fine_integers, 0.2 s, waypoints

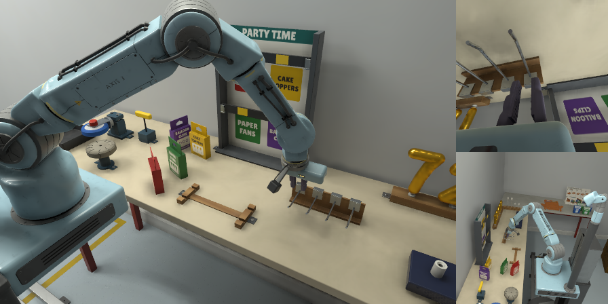R 473 -451 85, 28 0 -96, 0 100 0, 18. Camera -190 -647 598, 73 45 -52, 52 -86 -3
47319,-45059,8488,-40,28594,38,1800

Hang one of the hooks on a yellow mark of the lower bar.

47277,-45366,6489,123,28643,58,1725
